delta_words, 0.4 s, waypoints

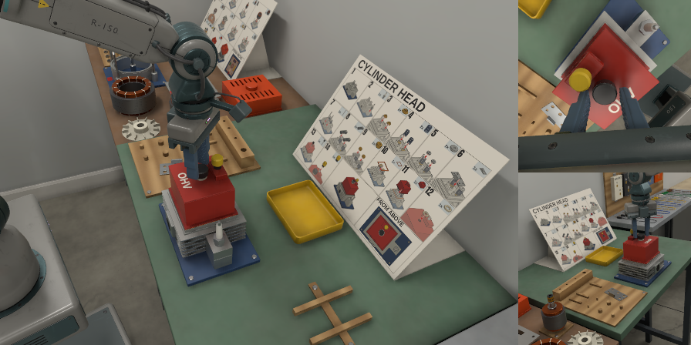R -89 480 563, 0 100 0, -31 0 -95, 36. Base. Camera 1454, 3 66 75, 100 -5 0

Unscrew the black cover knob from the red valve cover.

R left 1 up 1 near 2 ccw 25 close 21 B500500500
